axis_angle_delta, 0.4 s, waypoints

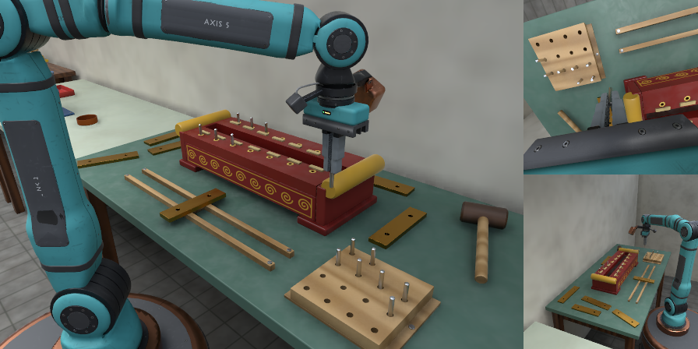R 449 -356 959, -1 0 -100, -6 100 0, 7. Camera -94 -809 1280, 57 70 -43, 76 -65 -3

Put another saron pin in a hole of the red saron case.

position: 8.2 15.5 0.0; rotation: 0.83 -0.56 0.01 0.5; gripper: 0.0
